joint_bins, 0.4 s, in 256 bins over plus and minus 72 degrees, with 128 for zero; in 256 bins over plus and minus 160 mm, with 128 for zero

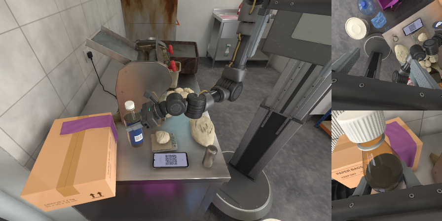R joints 8 -4 8 94 38 -31 -13, 584 -452 186, 69 -59 -42, -65 -76 1, 55. L joints 143 -14 -127 92 -34 49 -156, 453 -68 538, 0 0 -100, 0 -100 0, 110. Torso joints 935. Camera 805 -42 650, -55 -51 -66, -69 73 1

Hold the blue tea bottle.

128 127 127 135 132 123 121 103 128 128 128 128 128 128 128 255 128
